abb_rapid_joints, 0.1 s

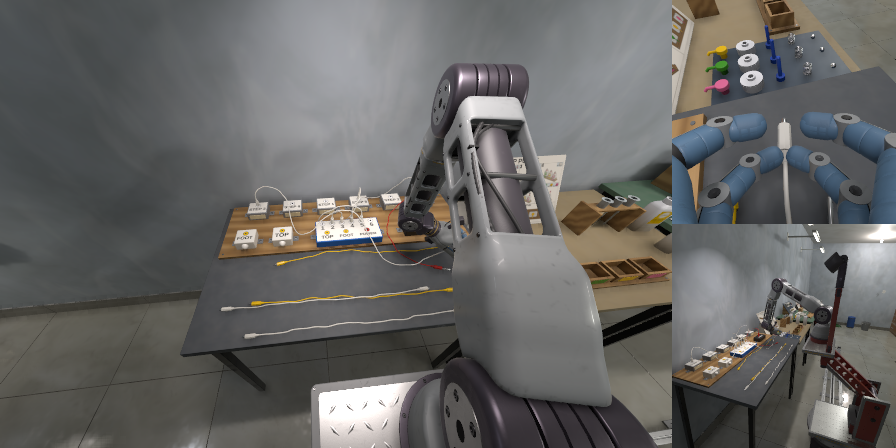R joints 11 60 107 -83 59 -101, 681 -312 87, -16 -84 -52, -97 22 -6, 22, tips 18 -19 131, 18 19 130, -18 9 144, -18 -8 144. Torso joints 517. Base. Head -6 45. Camera 231 182 692, 71 -7 -70, -10 -100 0
MoveAbsJ [11.4,59.9,107.1,-83.0,59.3,-101.2], vmax, fine, tool0;
g_MoveTo 22.4;
Set_thumb [18.4,-19.2,130.7];
Set_index [18.4,19.2,130.4];
Set_middle [-18.4,9.0,144.4];
Set_ring [-18.4,-8.4,144.2];
Set_torso [517.3];
Set_base [0.0,0.0,0.0];
Set_head [-5.7,44.7];

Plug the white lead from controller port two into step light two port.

MoveAbsJ [12.6,56.0,107.6,-85.8,54.3,-96.8], vmax, fine, tool0;
Set_thumb [18.4,-19.3,130.8];
Set_index [18.4,19.6,130.5];
Set_middle [-18.4,-7.4,136.1];
Set_ring [-18.4,8.0,134.9];
Set_head [-5.8,44.7];
